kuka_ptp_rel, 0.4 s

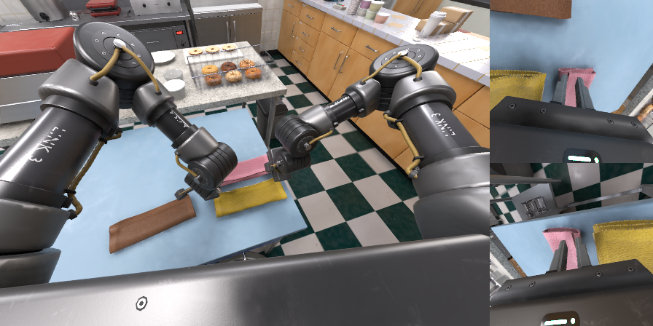R joints 96 20 -119 128 -67 -40 94, 476 -145 881, 46 9 -88, -87 -17 -47, 17. L joints 103 -8 -128 128 -74 -29 146, 433 90 882, 46 8 -88, 87 16 47, 17. Torso joints 736. Base. Head -6 54. Camera 123 -7 1422, 58 -6 -81, -10 -100 0

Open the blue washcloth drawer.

R: PTP_REL {A1 0.78, A2 -0.31, A3 -0.01, A4 1.08, A5 -0.93, A6 0.80, A7 1.60}
R: GRIP(20.0)
L: PTP_REL {A1 0.62, A2 0.41, A3 0.93, A4 0.81, A5 0.19, A6 1.22, A7 -0.11}
L: GRIP(20.1)
